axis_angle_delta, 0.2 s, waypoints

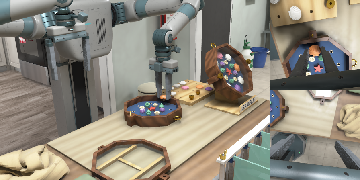R 463 -381 266, 0 0 -100, 0 -100 0, 128. L 553 22 71, 0 0 -100, 100 1 0, 37. Base. Camera 1359 -962 566, -66 66 -34, 72 69 -5

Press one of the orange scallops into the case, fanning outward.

right position: 0.0 0.0 0.0; rotation: 0.23 0.97 0.04 0.1
left position: 0.0 0.0 -1.0; gripper: 2.7
base: 0.0 0.0 0.0
